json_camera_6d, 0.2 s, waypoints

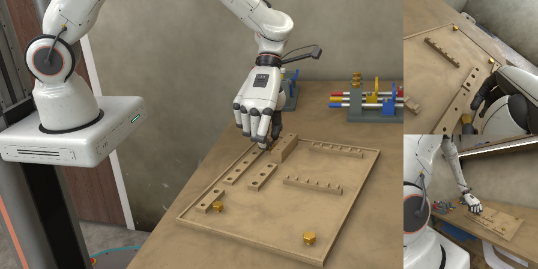R 175 25 1095, 14 89 43, -46 44 -77, 16, tips 24 40 155, 24 93 157, 9 62 105, -14 57 94, -31 55 84. Base. Camera 541, -13 -90 -42
{"arm": {"position": [0.175, 0.025, 1.095], "rotation": [0.876, 0.093, -0.474, -0.463, 0.438, -0.770], "gripper": 0.016, "thumb": [0.024, 0.040, 0.155], "index": [0.024, 0.093, 0.157], "middle": [0.009, 0.062, 0.105], "ring": [-0.014, 0.057, 0.094], "little": [-0.031, 0.055, 0.084]}, "base": [0.000, 0.000, 0.000]}

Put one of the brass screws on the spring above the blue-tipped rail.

{"arm": {"position": [0.177, 0.037, 1.100], "rotation": [0.884, 0.087, -0.460, -0.449, 0.431, -0.783], "gripper": 0.015, "thumb": [0.024, 0.041, 0.155], "index": [0.024, 0.093, 0.156], "middle": [0.008, 0.061, 0.105], "ring": [-0.014, 0.057, 0.094], "little": [-0.030, 0.055, 0.084]}, "base": [0.000, 0.000, 0.000]}
